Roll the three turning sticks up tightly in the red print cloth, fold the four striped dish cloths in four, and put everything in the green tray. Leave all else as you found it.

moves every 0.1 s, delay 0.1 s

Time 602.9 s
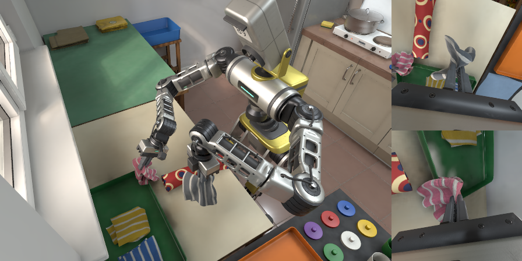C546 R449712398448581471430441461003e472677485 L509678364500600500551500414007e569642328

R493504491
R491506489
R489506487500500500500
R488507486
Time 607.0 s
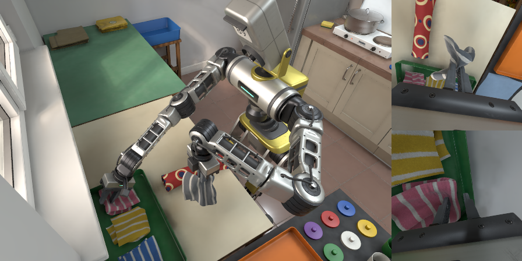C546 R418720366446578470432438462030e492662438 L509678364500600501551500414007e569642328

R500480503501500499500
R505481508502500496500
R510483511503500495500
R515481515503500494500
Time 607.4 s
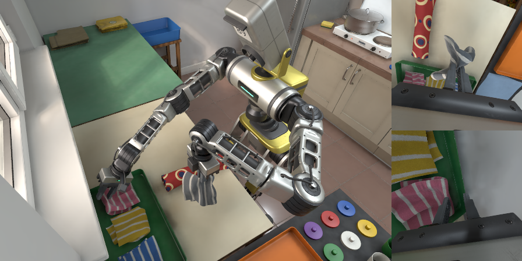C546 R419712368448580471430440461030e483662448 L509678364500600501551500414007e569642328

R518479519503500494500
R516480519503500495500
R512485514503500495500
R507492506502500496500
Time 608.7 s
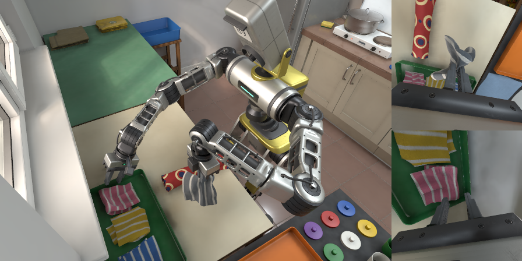C546 R427703376455586475433449446036e475661458 L509678364500600500551500414007e569642328

R500502499507483506500
R500502498508483506505
R500502498508484506500
R500502497507484506503
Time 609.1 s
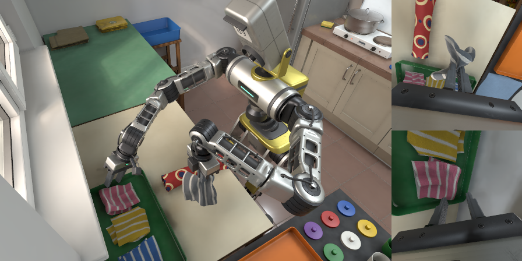C546 R427704376454585473454451426041e475661459 L509678364500600500551500414007e569642328

R500503497507483506500
R500503498507483506503
R500503498507484507500
R500503497507484507503
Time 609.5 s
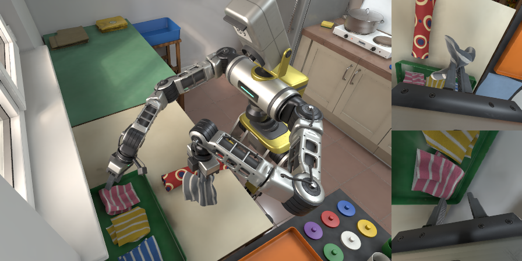C546 R427705375453583471478457412047e474661460 L509678364500600501551500414007e569642328

R500504497507483506500
R499504497507483506500
R499504498508484506500
R499504497508484506500
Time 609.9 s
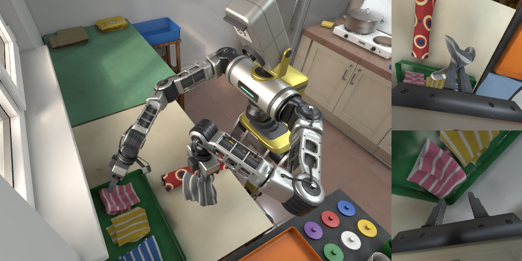C546 R426706373453582468505466406050e474661460 L509678364500600500551500414007e569642328

R499506496507484507500
R498509495507484508503e501499498
R497511495508484508500
R496512494507484508500
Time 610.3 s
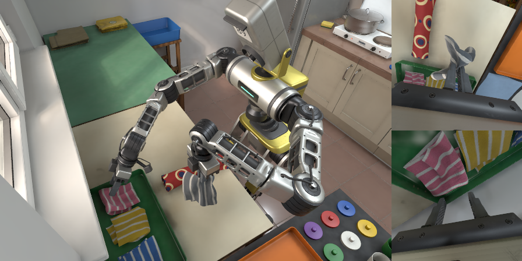C546 R426710372452581466530479407053e475661458 L509678364500600500551500414007e569642328

R496514494507485508500
R495514495507485508500
R496512496507487506500
R497512497505490505500
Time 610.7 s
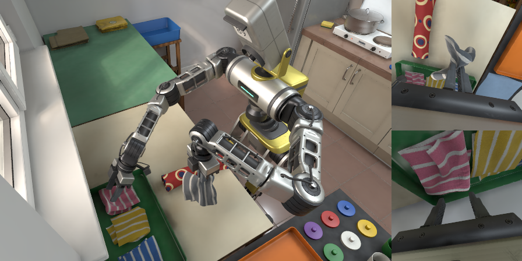C546 R424715369451579464552493415053e477663456 L509678364500600500551500414007e569642328

R497511497
R498511498501498501500
R498510498
R498510499
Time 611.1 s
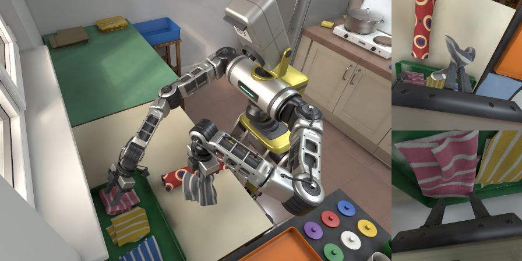C546 R423720368451579463558498419053e479665453 L509678364500600500551500414007e569642328

R498509498
R497508499
R496507498
R496507498
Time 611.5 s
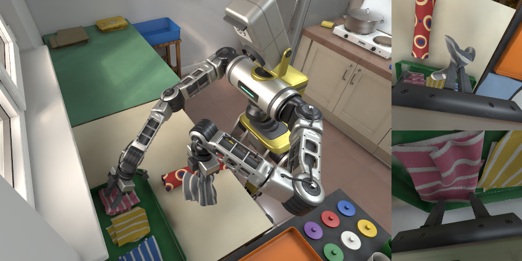C546 R421724368451579463558498419053e482666450 L509678364500600500551500414007e569642328

R496507497
R496506497
R496505497
R497505499500500500497e522495477
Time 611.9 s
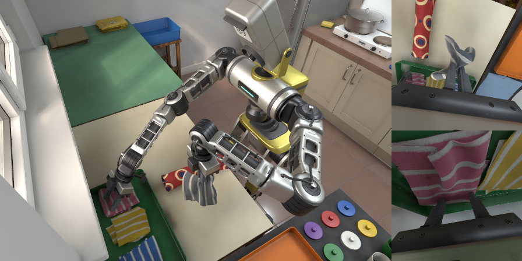C546 R420726367451579463558498419053e488666443 L509678364500600500551500414007e569642328

R499503500500500500509e513497487
Re501500499
hold
hold
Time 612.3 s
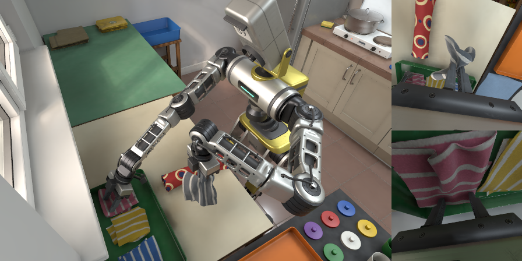C546 R419728366451579463558498419052e491665440 L509678364500600500551500414007e569642328

R500501500
R499501501
hold
hold
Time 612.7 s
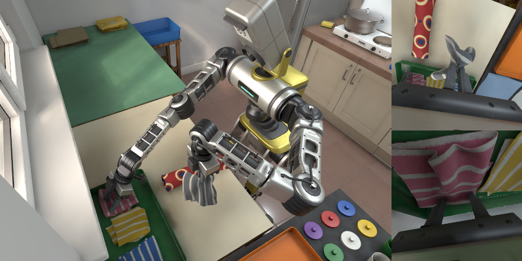C546 R419728367451579463558498419052e491665440 L509678364500600501551500414007e569642328

hold
hold
R500498499e495500506
R501495500e486501514
